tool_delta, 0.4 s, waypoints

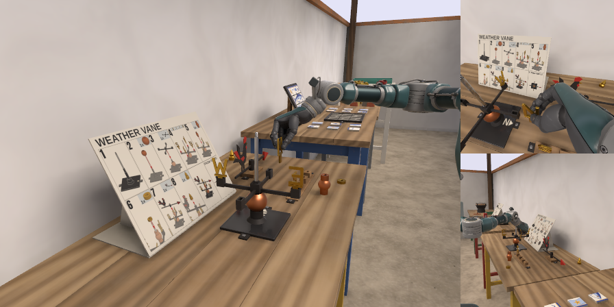R 148 254 950, -28 80 -53, -87 2 49, 0, tips 15 39 124, 24 53 125, 6 54 125, -10 43 56, -22 42 51. Base. Camera 429, -1 28 96, 100 2 0

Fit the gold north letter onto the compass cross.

R538507518499500502500t501512496i498493498m499493497r500500500l500500500 B500500500
